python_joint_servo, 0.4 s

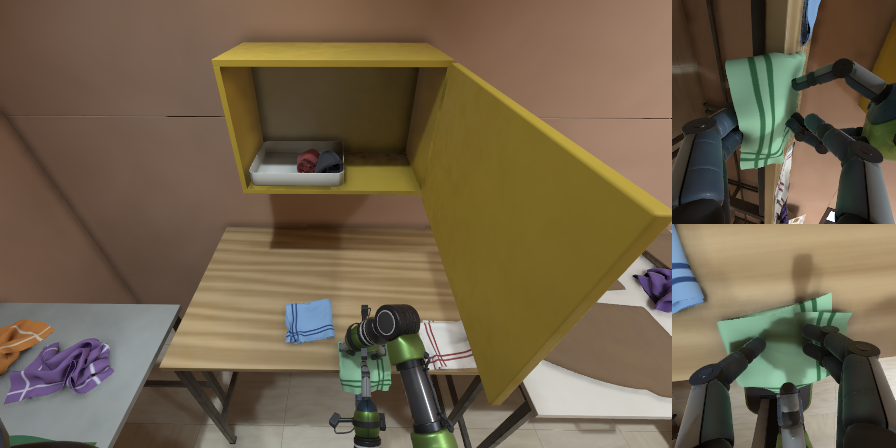R joints -20 8 103 33 -90 106, 519 -12 800, 20 -3 -98, 10 -99 5, 40, tips 0 -29 145, 12 28 147, -12 28 147. L joints -60 -7 76 56 79 119, 465 -17 788, 97 10 -23, 23 2 97, 46, tips 0 32 145, 12 -32 146, -12 -32 146. Torso joints 558. Base. Head 7 39. Camera 117 11 1576, 77 10 -63, 13 -99 0
right.servo_j([-0.351, 0.147, 1.791, 0.575, -1.574, 1.853])
right.gripper.move(0.040)
right.move_thumb(0.000, -0.029, 0.145)
right.move_index(0.012, 0.028, 0.147)
right.move_middle(-0.012, 0.028, 0.147)
left.servo_j([-1.047, -0.116, 1.334, 0.973, 1.381, 2.080])
left.gripper.move(0.046)
left.move_thumb(0.000, 0.032, 0.145)
left.move_index(0.012, -0.032, 0.146)
left.move_middle(-0.012, -0.032, 0.146)
torso.move(0.558)
base.move(0.000, 0.000, 0.000)
head.move(0.128, 0.680)

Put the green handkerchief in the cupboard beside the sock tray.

right.servo_j([-0.352, 0.147, 1.787, 0.572, -1.573, 1.851])
right.gripper.move(0.041)
right.move_thumb(0.000, -0.030, 0.146)
right.move_middle(-0.012, 0.027, 0.146)
left.servo_j([-1.052, -0.132, 1.385, 1.008, 1.353, 2.042])
left.gripper.move(0.033)
left.move_thumb(0.000, 0.027, 0.146)
left.move_index(0.012, -0.024, 0.146)
left.move_middle(-0.012, -0.024, 0.147)
